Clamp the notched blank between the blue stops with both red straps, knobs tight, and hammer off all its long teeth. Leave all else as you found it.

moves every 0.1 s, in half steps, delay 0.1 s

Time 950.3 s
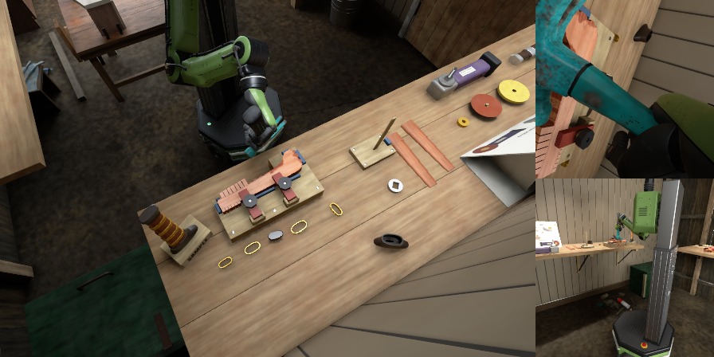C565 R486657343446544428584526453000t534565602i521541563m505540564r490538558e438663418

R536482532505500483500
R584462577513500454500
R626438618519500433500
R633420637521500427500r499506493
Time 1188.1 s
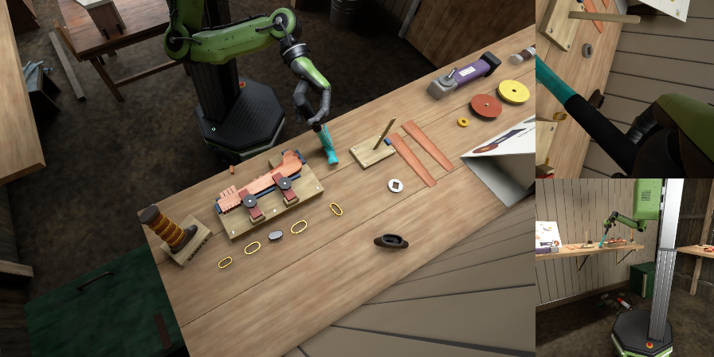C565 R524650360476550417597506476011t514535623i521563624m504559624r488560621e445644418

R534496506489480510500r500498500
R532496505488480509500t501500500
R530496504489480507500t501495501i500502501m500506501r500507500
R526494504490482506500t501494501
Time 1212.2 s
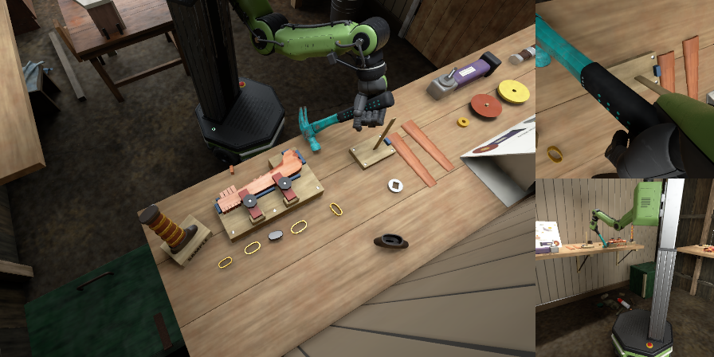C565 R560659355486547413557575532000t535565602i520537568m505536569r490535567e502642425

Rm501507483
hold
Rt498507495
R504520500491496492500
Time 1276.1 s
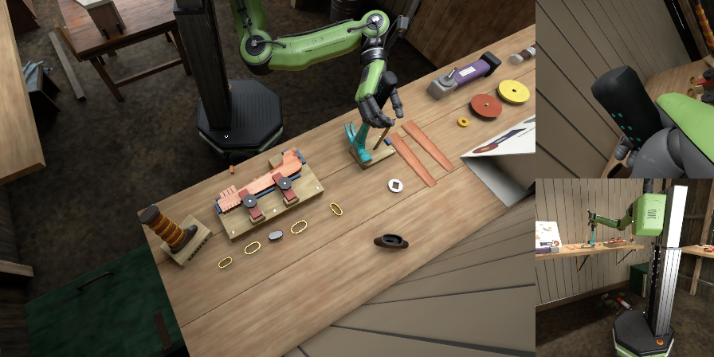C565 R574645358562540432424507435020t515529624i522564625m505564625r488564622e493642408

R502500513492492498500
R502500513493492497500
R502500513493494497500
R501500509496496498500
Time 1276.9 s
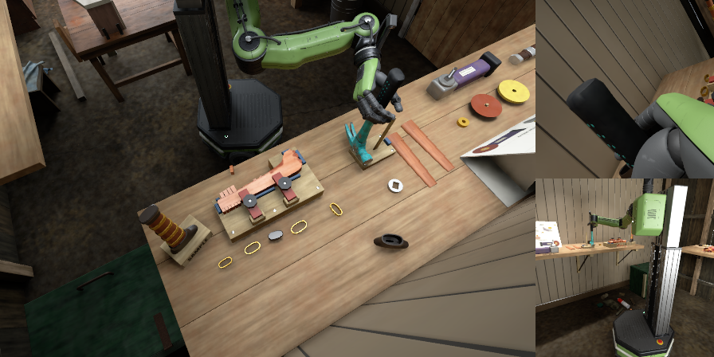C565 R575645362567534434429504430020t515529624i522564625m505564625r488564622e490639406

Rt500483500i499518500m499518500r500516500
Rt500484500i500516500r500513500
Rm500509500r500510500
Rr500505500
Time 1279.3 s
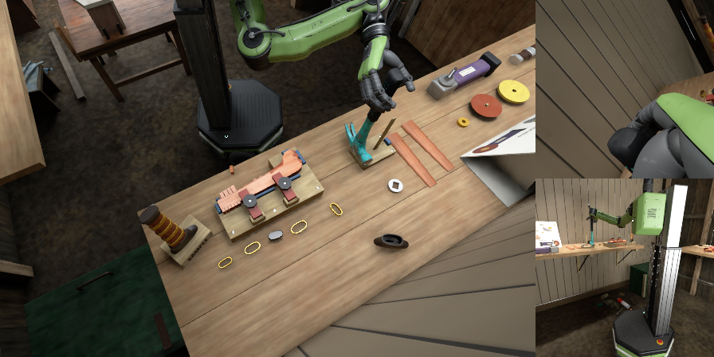C565 R573631363562537431425503434056t515511624i521582625m504582625r488583622e494636406

R499444503e503454501
R501448502e503456501
R500456500e500456500
R500460500e500456500
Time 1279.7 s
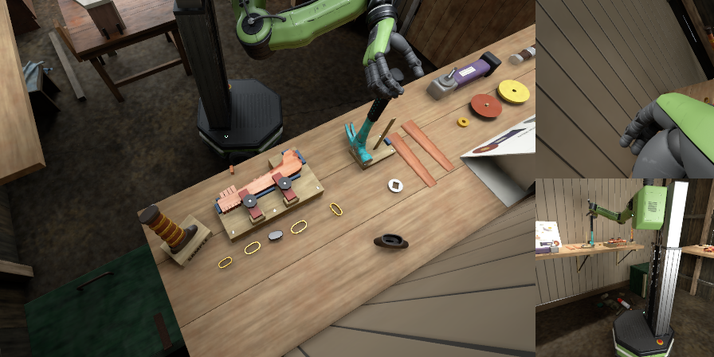C565 R573620363563537431425503433056t515511624i521582625m504582625r488583622e494626406

R498456501e500456500
R498456501e500458500
R500458500e500458500
R500460500e500458500
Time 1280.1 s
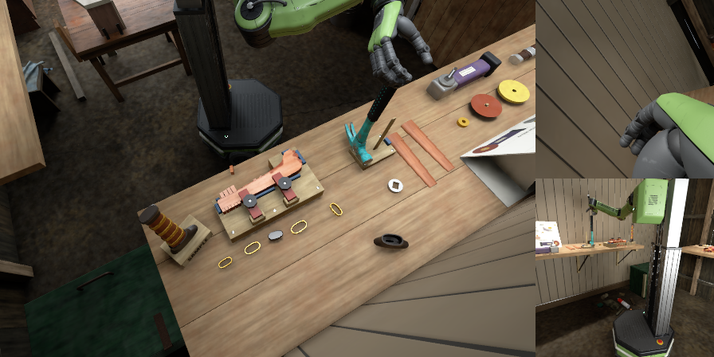C565 R573611363562537431425503434056t515511624i521582625m504582625r488583622e494617406

R500460500e500458500
R501464502e498460501
R501476502e497466499
R500490500
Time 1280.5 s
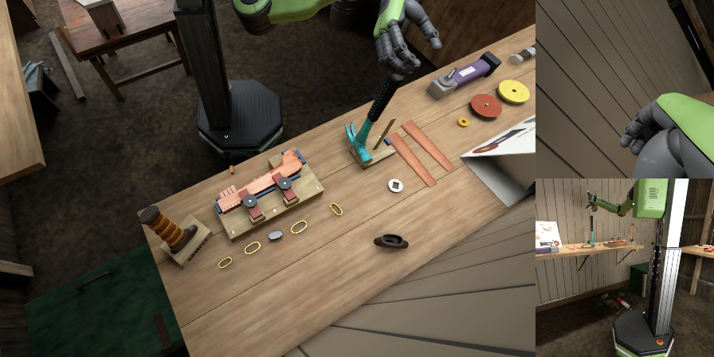C565 R573602363563537431425503433056t515511624i521582625m504582625r488583622e494607406

R500498500
hold
hold
hold
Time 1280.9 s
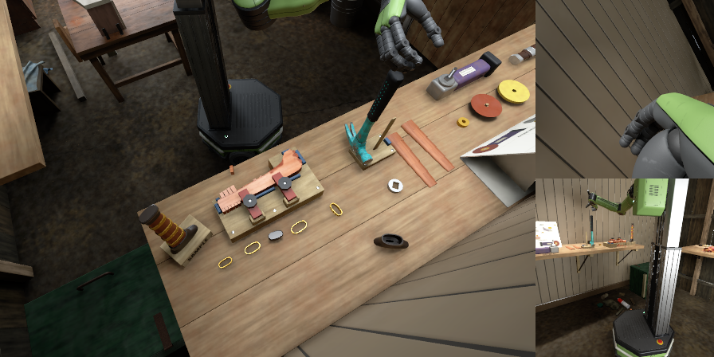C565 R573602363563537431425503434056t515511624i521582625m504582625r488583622e494606406

B500500499
B500500492
B500500480
B500500466
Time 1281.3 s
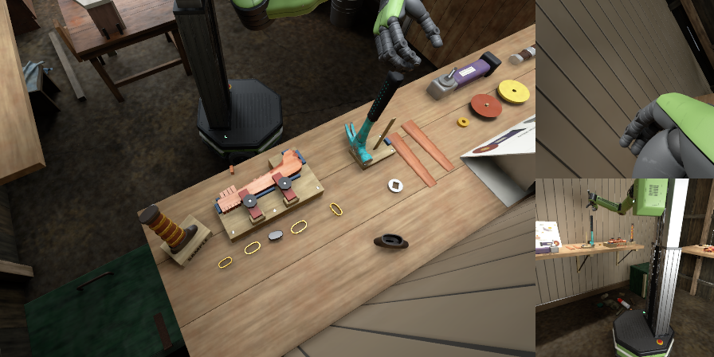C565 R570601360561537430424503435056t515511624i521582625m504582625r488583622e491606406

R496498498 B500500454
B500500443
B500500434
R497500500500500500500 B500500427
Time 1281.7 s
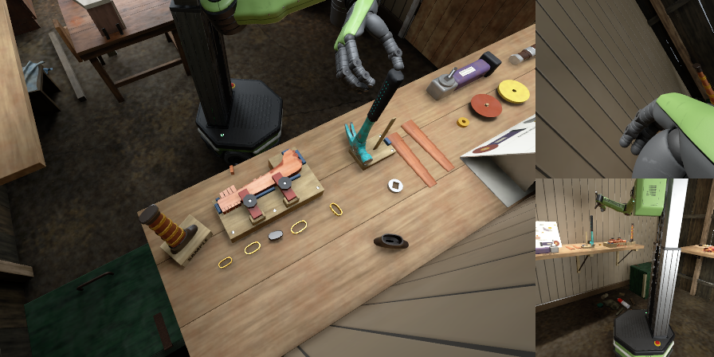C565 R542601344549537421414503448056t515511624i521582625m504582625r488583622e471606402

B500500423
B500500421
B500500422
B500500424
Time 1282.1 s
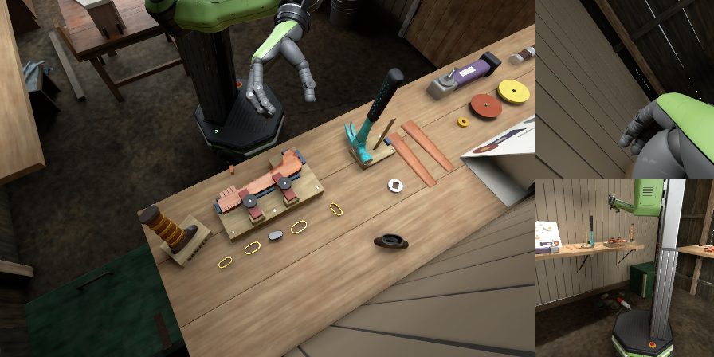C565 R503601331532537413406503466056t515511624i521582625m504582625r488583622e450606401

B500500430
B500500438
B500500448
B500500459
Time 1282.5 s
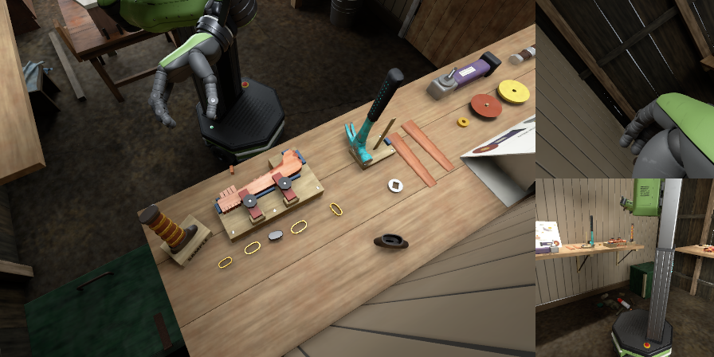C565 R460601326513537408401503487056t515511624i521582625m504582625r488583622e419606406

R504498502 B500500472
B500500486
R504500501
R504500501
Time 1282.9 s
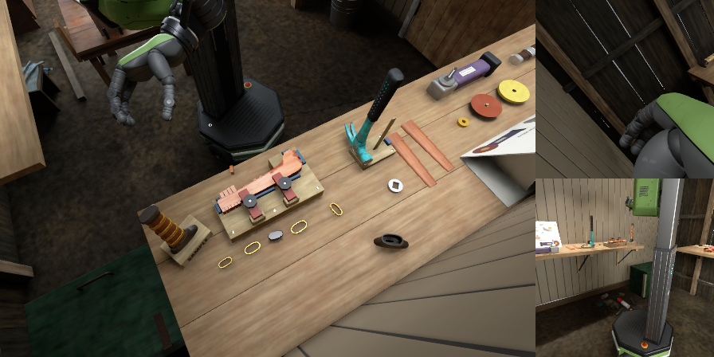C565 R450601326508537407400503492056t515511624i521582625m504582625r488583622e413606409

hold
hold
hold
Rt501501500i500501501
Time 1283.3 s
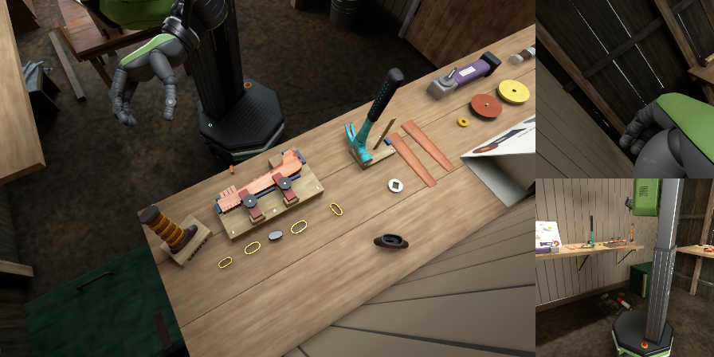C565 R450601326508537408400503492056t515511624i521582625m504582625r488583622e413606409

Rt519505501i500512500m500506501r500501500
Rt544531493i502533493m500525501r499513500
Rt552554477i504545483m500549493r497536495
Rt533569460i504541478m501553484r496544488
Rt496565456i503528480m501538481r496539482
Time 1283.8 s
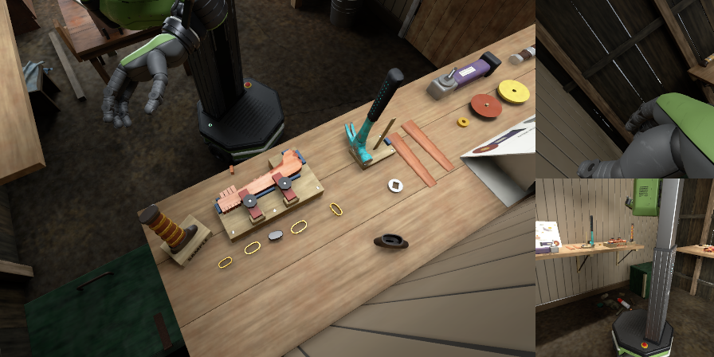C565 R450601326508537408400503492056t568550611i524622614m504622624r486609620e413606409

Rt485540471m500516488r497526481
Rt488517488m500505495
Rt497499502i496488511m500491506r500503497
Rt497485511i491459527m499453518r501478515
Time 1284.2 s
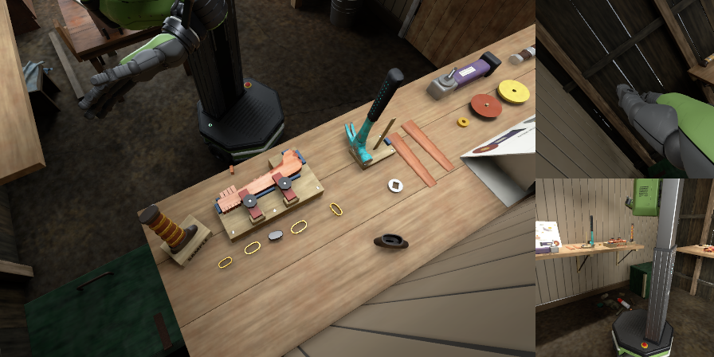C565 R450601326508537408400503492028t560601575i526642599m504647608r482642600e413606409

Rt487470513i492428527m500411499r504425515
Rt475460506i496425513m502413460r507404478
Rt469458494i499452501m503450454r506431450
Rt477471492m502487471r503475454
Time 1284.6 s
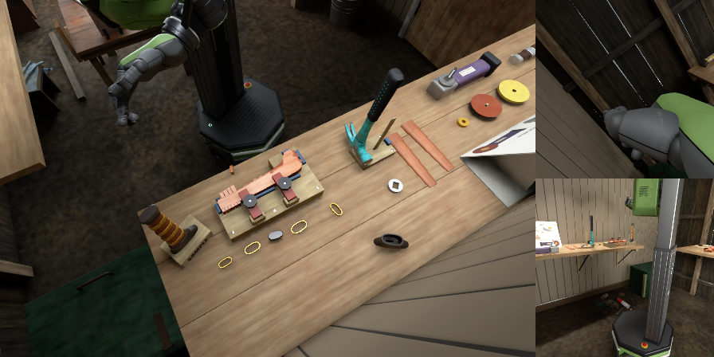C565 R450601326508537408400503492000t539567588i517563628m505548594r488550599e413606409

Rt487485495m500497492r501497480
Rt495496499i500496499m500500495
R506504502502498501500t498498499i500496499
R524516504505488504500
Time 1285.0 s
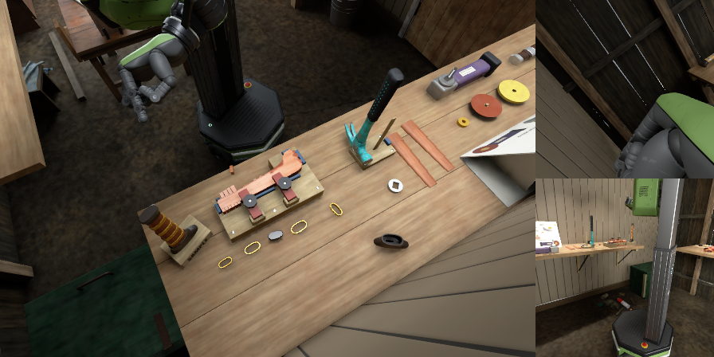C565 R450601326508537408400503492000t522545581i517551625m506543576r490540567e413606409

R544532507507478509500m500500499
R565550515512466515500
R580562520516458516500
R587568524516456516500
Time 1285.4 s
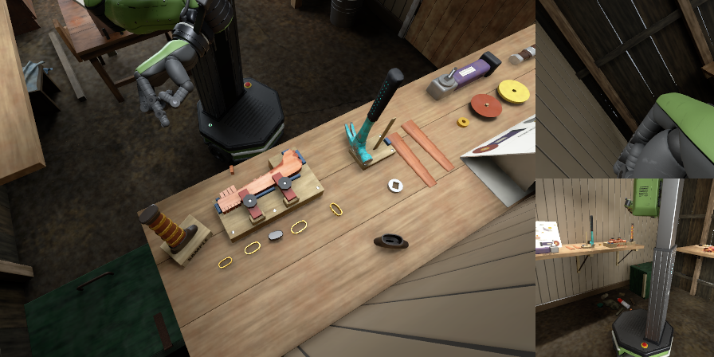C565 R461610328522545413404496474000t521544580i517549625m506544575r490540566e414612410

R588568527513454517500
R587568529513454517500
R584570532511454517500
R585572535509454516500
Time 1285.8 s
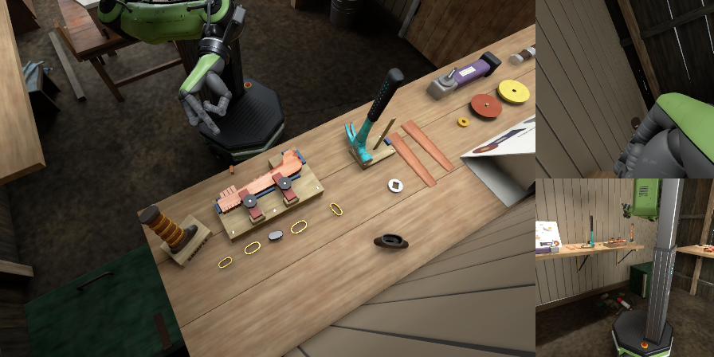C565 R479624335541557429418489444000t521544580i517548625m506544574r490540566e417622414

R585572535509454516500
R585572535507454515500
R583572536504454514500
R582574538502454511500
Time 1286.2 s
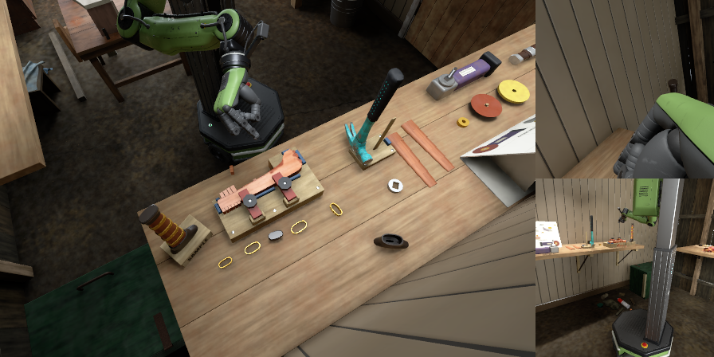C565 R497640342555566449443485419000t521544580i517548625m506544574r490540566e422634420

R581576540500456511500
R580576543498458512500
R579574547496458511500
R578574549494460511500
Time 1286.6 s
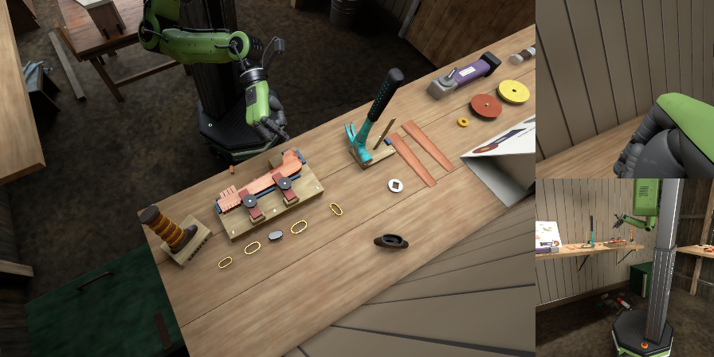C565 R512654350561571465468482407000t521544580i517548625m506544574r490540566e428643426

R577574551492462512500
R577574553492464512500
R576574555490466511500
R576576555488468511500
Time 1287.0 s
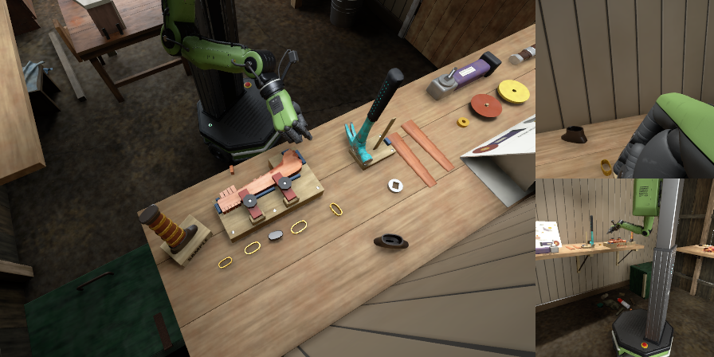C565 R530671362563575480500474403000t521544580i517548625m506544574r490540566e441655439

R574574554486470510500
R574572556486472510500
R569568556487474508500
R559556549489480507500
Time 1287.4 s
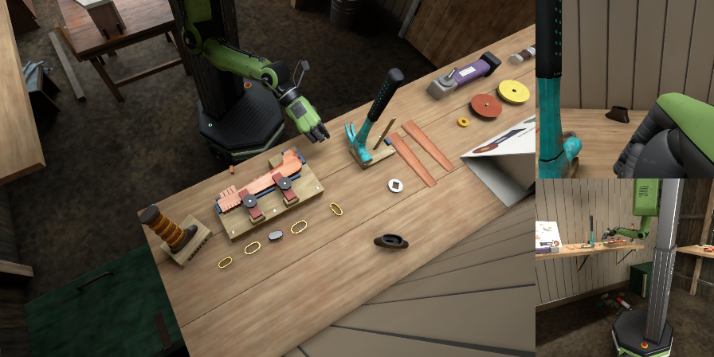C565 R546687374561578486522466409000t521544580i517548625m506544574r490540566e453661449

R542540536492486506500
R522520521
hold
R500500500500500500500
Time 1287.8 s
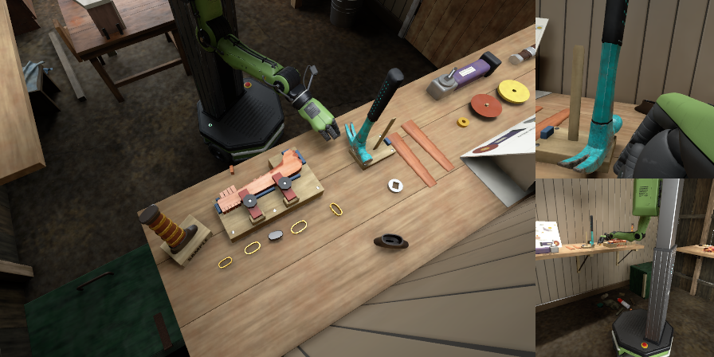C565 R553694380560579487531462413000t521544580i517548625m506544574r490540566e458661452

R500500500
R502500501
R512502502503500499500
R522506504504500499500
